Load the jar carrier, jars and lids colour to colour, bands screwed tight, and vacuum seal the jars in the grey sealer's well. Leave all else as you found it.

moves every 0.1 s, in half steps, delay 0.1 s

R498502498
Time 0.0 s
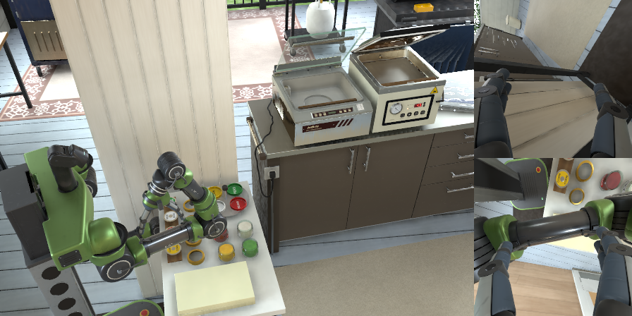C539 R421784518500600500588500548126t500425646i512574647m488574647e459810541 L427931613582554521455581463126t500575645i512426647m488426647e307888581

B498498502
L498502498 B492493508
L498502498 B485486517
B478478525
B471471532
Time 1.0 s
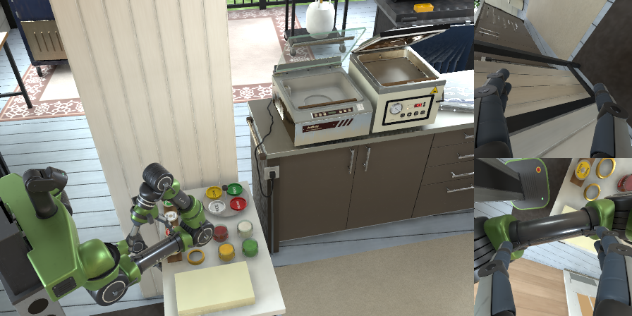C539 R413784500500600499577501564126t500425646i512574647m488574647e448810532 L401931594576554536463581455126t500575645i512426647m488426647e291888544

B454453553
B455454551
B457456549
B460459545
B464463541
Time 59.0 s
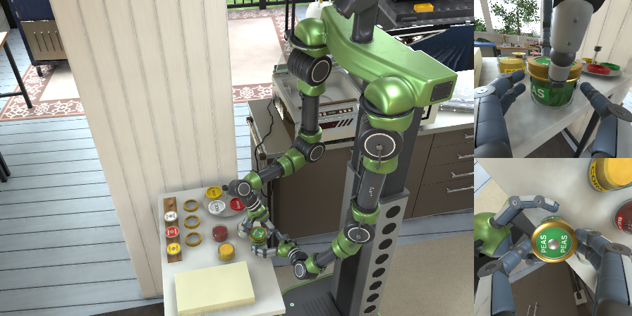C539 R505847559500600500407500537063t500461645i512540646m488541646e560783613 L506857559409500542542500591084t500551645i512450646m488450646e589783507

Lt500495500i500506500m500506500
Lt500495500i500505500m500505500
Lt500495500i500505500m500505500
Lt500495500i500505500m500505500
Lt500495500i500505500m500505500
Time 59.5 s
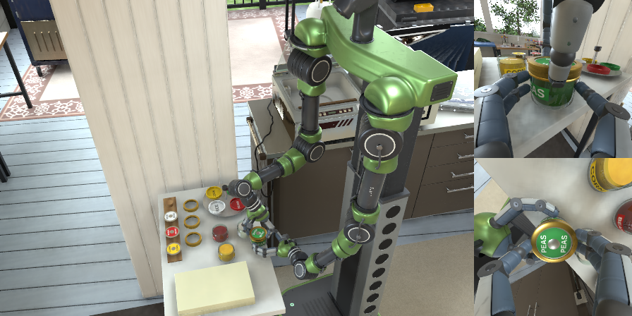C539 R505847559500600500407500537063t500461645i512540646m488541646e560783613 L506857559409500542542500591069t500544645i512458646m488458646e589783507

Lt500495500i500505500m500505500
Lt500499500i500505500m500501500
Lt500495500i500504500m500504500
Lt500482497i500512498m500513498
Lt500471493i500521496m500522496
Lt500468491i500524495m500525495
R502500500500502500500 Lt500468491i500526495m500526495
R502500500500516500500
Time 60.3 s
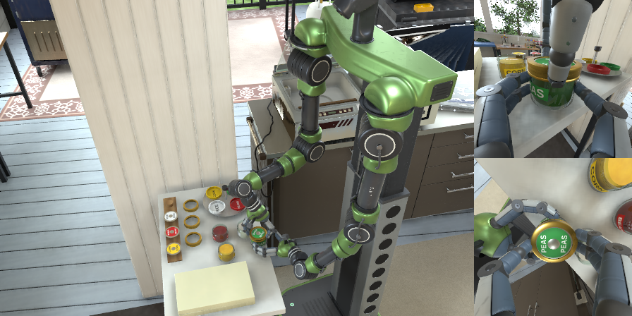C539 R505847559500600500407500537063t500461645i512540646m488541646e560783613 L506857559409500542542500591060t500539645i512462646m488461646e589783507

R502500500500532500500
R502500502500544500500
R502500502498546500500
R502500502498548500500
R502500500500548500500 L500504500500500498500
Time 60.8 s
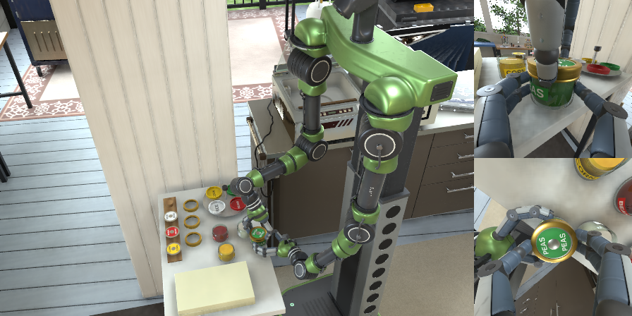C539 R505847559500600499420501560063t500461645i512540646m488541646e563783615 L506857559409500543543500591060t500539645i512462646m488461646e589783507

R502500500500548500500
R502500500500548502500
R502500500500548502500 L502502500500500500500
R502500500500548500500
R502500500500548500500
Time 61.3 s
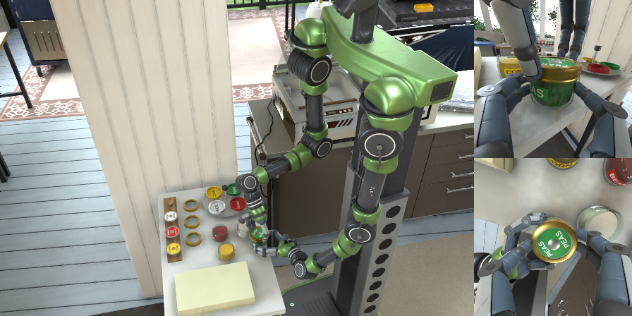C539 R505848559500600500447500585063t500460645i512540646m488541646e568782618 L506858559410501543543500590060t500539645i512462646m488461646e590783507

R502500500498548500500
R502500500498548502500 L500504500
R502500500500546500500
R502500500500546500500
R502500500500546500500
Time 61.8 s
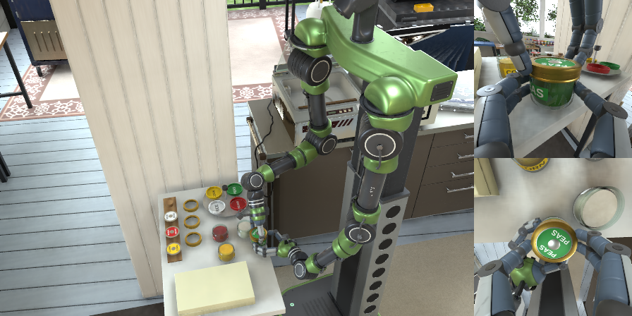C539 R505848559500600500481500598063t500461645i512540646m488541646e573781621 L506858559410500543543500590060t500538645i512462647m488461646e590783507

R502500500498538502500
R502500500500490500500 L502502500500500500500
Lt500471492i500527493m500528493
hold
hold
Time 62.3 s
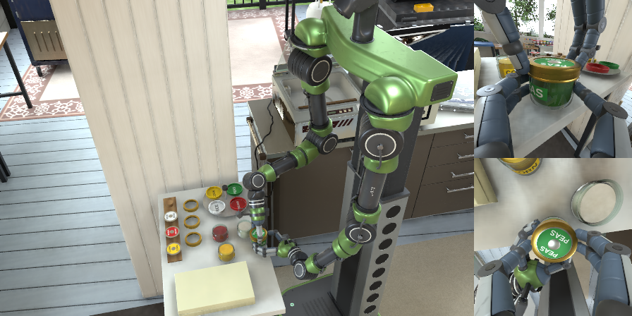C539 R505848558500600500488500599063t500460645i512541646m488541646e574781622 L506858559410501543543501590060t500538644i512462647m488461646e590783507

hold
R502500502500514500500
R502500502498528500500
R500500500498534500500
R500500500498536502500 L500504500
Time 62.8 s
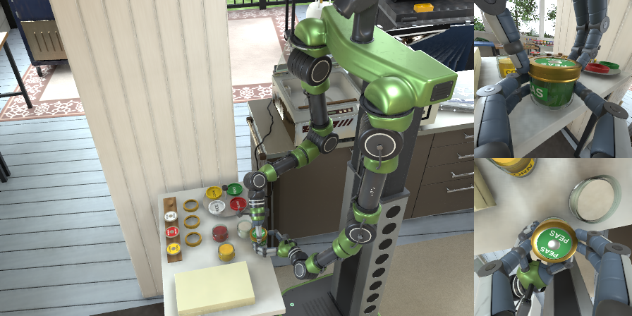C539 R505848559501600500498500600063t500461645i512540646m488541646e575780623 L507858559410501544544501590060t500538644i512462646m488461646e590783507

R500500498500534502500t500530493i500474494m500472494
R502500498500530500500
R502500500500522500500
R502500500498518500500
hold
